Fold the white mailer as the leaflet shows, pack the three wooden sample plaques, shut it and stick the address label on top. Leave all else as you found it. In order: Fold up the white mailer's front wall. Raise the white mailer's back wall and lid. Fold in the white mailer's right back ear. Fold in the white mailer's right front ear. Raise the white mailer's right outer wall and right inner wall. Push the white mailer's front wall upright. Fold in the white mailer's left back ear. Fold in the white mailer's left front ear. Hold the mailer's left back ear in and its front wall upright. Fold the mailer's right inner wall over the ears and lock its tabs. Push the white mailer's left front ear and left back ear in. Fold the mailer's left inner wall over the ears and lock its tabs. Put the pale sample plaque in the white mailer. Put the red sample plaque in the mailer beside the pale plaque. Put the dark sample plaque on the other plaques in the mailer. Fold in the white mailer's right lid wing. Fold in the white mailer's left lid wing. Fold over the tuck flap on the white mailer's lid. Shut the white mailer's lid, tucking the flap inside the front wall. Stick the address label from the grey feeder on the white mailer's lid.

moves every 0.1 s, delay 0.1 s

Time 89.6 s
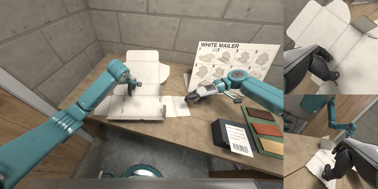C551 R566615325457590494411456487026t516519606i516575607m506544574e620566268 L486613349498599486482486403042t515480624i521425625m504421625e432585286 E500552

L501510513
L500510510
L500510508m500499500
L500509507
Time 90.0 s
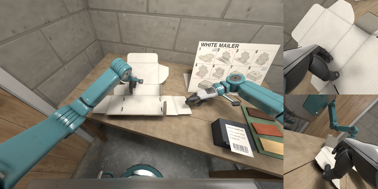C551 R567616325456590493411456486026t516519606i516575607m506544574e620566269 L487617354498599486483486403046t515484624i521422625m504422625e434584287 E500552

L500506504
hold
L500500500
hold
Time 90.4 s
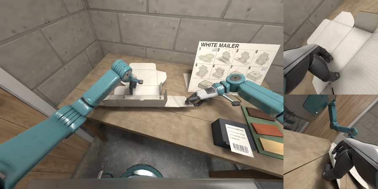C551 R567616325457590493411456487026t516519606i516575607m506544574e620566269 L487619355498599486483486403048t515485624i521422625m504422625e435584287 E500552

hold
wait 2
R500499499
hold
hold
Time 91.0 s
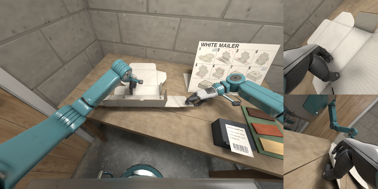C551 R567615325457590493411456486026t516519606i516575607m506544574e620566268 L487619355498599486483486402048t515485624i521422625m504422625e435584287 E500552

hold
R498511500500500501500
R496520500
R491518501500501502500
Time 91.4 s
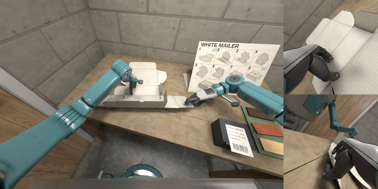C551 R566618325456589493412455486026t516519606i516575607m506544574e620566269 L487619356498599486483486402048t515485624i521422625m504422625e435584287 E500552

R485510502
R481504502500501501500
R480502501500501501500 L500498500
R487501501 L500484497500501500500
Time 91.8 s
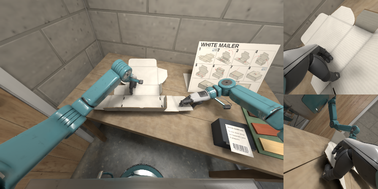C551 R560622325454589493412454488026t516519606i516575607m506544574e617570270 L487619355498599486483486402048t515485624i521422625m504422625e435584287 E500552

R496500500 L499469493t500503500i500497500m500497500
L497473486502503500500
L495486480503506499500
L493495477504507499500t500503500i500496500m500496500
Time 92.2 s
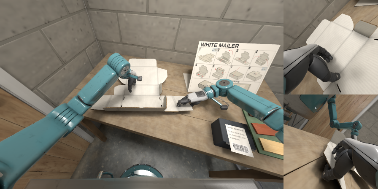C551 R558622325454588494412453488026t516519606i516575607m506544574e616571270 L486609351498599489479488403052t515487624i521420625m504419625e433583287 E500552

L492497476504507499500i500498500m500498500
R500500500 L493499475504507499500t500505500i500495500m500495500
L493500476504508498500t500502500i500498500m500498500
L493503477504507498500t500505500i500495500m500495500
